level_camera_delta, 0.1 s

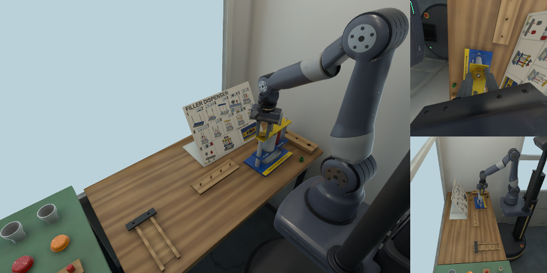R 223 574 747, 0 100 0, -91 0 42, 29. Base. Camera 778, -2 62 79, 100 3 0

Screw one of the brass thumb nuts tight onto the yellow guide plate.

R499500500500552500497 B500500500
